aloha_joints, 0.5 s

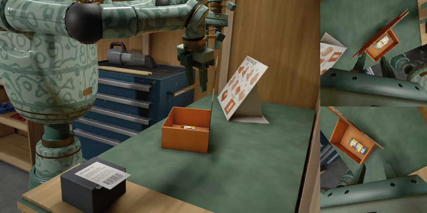R joints 89 20 -82 73 119 -95 28, 561 -53 261, 6 28 -96, 80 -59 -12, 48. L joints 104 35 -87 73 138 -113 28, 564 210 360, 5 -17 -98, -74 -67 8, 41. Torso joints 402. Base. Camera 701 -908 450, -27 92 -29, 96 29 3
[1.819, 0.617, -1.521, 1.276, 2.412, -1.969, 0.495, 0.38, 1.558, 0.350, -1.425, 1.276, 2.083, -1.662, 0.488, 0.44, 0.402, 0.000, 0.000, 0.000]

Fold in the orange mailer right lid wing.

[1.727, 0.581, -1.363, 1.108, 2.436, -2.068, -0.063, 0.38, 1.471, 0.249, -1.220, 0.926, 2.164, -1.752, -0.320, 0.44, 0.402, 0.000, 0.000, 0.000]
